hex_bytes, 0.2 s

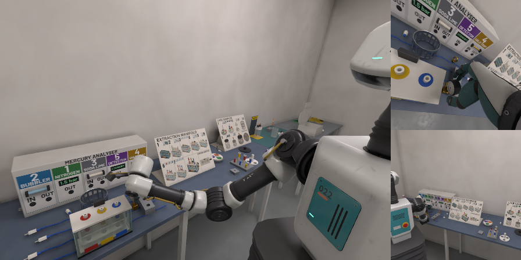R -225 539 643, 0 100 0, -44 0 90, 53, tips 15 13 124, 23 80 125, 7 81 125, -10 40 66, -21 39 58. Base. Camera 685, 2 33 95, 100 -7 0

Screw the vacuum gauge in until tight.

8077FC7FD7FF7FA2F2725800800800800800800800800800800800800800800800800800800
